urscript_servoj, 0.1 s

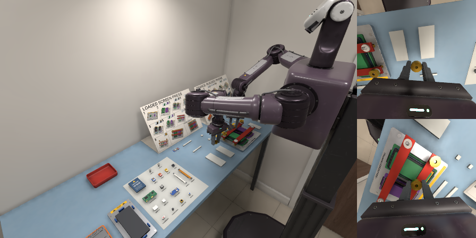R joints 101 40 -128 111 -58 -3 -145, 412 -185 90, 0 1 -100, 84 54 0, 27. L joints 83 19 -105 99 -74 -9 153, 411 34 91, 0 0 -100, 26 96 0, 29. Torso joints 845. Base. Camera -13 835 774, 57 -64 -51, -75 -66 -1
servoj([1.7560, 0.6954, -2.2324, 1.9396, -1.0082, -0.0518, -2.5274]) # right
rq_move(192) # right
servoj([1.4488, 0.3393, -1.8240, 1.7213, -1.2938, -0.1653, 2.6779]) # left
rq_move(188) # left
set_torso([0.845])
set_base([0.000, 0.000, 0.0000])

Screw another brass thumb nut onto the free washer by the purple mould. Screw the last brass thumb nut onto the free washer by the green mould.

servoj([1.7550, 0.6899, -2.2307, 1.9361, -1.0101, -0.0499, -2.5247]) # right
rq_move(206) # right
servoj([1.4487, 0.3436, -1.8241, 1.7212, -1.2917, -0.1644, 2.6736]) # left
rq_move(208) # left
set_base([-0.023, -0.045, -0.0189])
